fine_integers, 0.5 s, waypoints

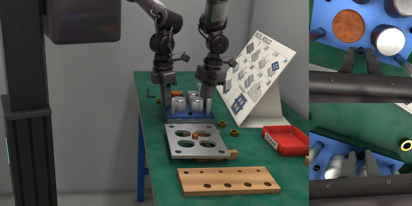R 501 17 56, -13 -1 -99, 10 -100 0, 18. L 365 64 55, 12 -2 -99, -11 -99 0, 22. Base. Camera -191 -940 488, 42 83 -36, 90 -44 4
50073,1678,5567,31269,1513,-2020,1805,36508,6386,5498,31199,-1666,1927,2154,0,0,0

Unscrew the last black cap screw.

50106,1709,7419,31269,1518,-2011,1963,36500,6380,7161,31214,-1667,1943,2002,-6,-10,0
